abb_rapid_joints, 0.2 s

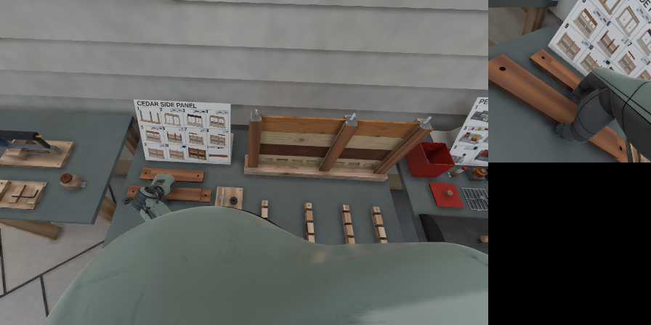R joints -22 13 63 -34 -54 63, 613 127 699, 0 0 -100, 89 -45 0, 33, tips 20 19 148, 20 91 150, 8 52 83, -13 49 74. Torso joints 725. Base. Head -24 60. Camera 91 -27 1688, 46 -20 -87, -40 -92 0
MoveAbsJ [-21.6,12.6,63.0,-33.5,-54.2,63.1], vmax, fine, tool0;
g_MoveTo 32.8;
Set_thumb [19.6,19.5,148.4];
Set_index [19.8,90.7,149.5];
Set_middle [7.9,52.1,83.4];
Set_ring [-13.3,48.7,74.0];
Set_torso [724.6];
Set_base [0.0,0.0,0.0];
Set_head [-23.7,59.9];

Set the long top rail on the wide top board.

MoveAbsJ [-21.6,12.4,63.8,-33.3,-54.6,62.7], vmax, fine, tool0;
g_MoveTo 18.0;
Set_thumb [20.9,36.3,145.8];
Set_index [21.8,72.7,146.5];
Set_middle [7.9,52.1,79.5];
Set_ring [-13.3,49.2,71.0];
Set_base [-0.1,0.0,0.0];
